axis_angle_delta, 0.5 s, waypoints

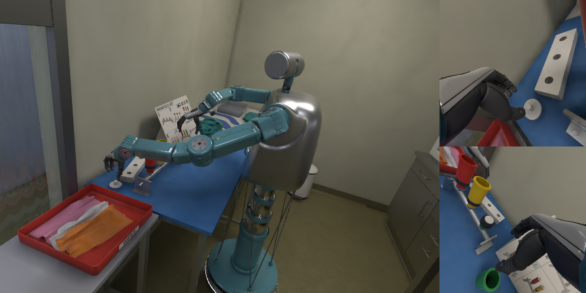R 487 6 194, 3 1 -100, 92 39 3, 73, tips 15 3 125, 21 91 126, 4 90 126. L 647 402 78, 10 -4 -99, -94 33 -10, 41, tips 15 -19 124, 21 -75 125, 4 -75 125. Base. Camera 3 1214 724, 22 -88 -41, -93 -31 17

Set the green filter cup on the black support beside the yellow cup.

right position: -1.4 -5.6 -6.0; rotation: -0.02 0.09 -1.00 4.5; gripper: 7.3; thumb: 0.0 0.0 0.0; index: 0.0 0.0 0.0; middle: 0.0 0.0 0.0
left position: 0.0 0.0 0.0; thumb: 0.0 0.0 0.0; index: 0.0 0.1 0.0; middle: 0.0 0.0 0.0
base: 0.0 0.0 0.0
